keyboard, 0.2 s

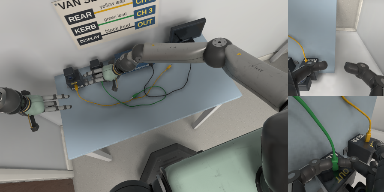R -244 781 436, -70 71 2, -69 -67 -28, 6, tips 0 -15 128, 23 78 145, 0 9 130, -23 77 145. L -434 680 247, -8 97 23, -95 0 -30, 29, tips 0 24 129, 23 -102 130, 0 -23 131, -23 -102 129. Base. Camera 824, -2 91 41, 100 3 0

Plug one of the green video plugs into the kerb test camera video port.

R> d2 f1 s5 x6 thumb 0 -14 7 middle 0 20 14 L> x1
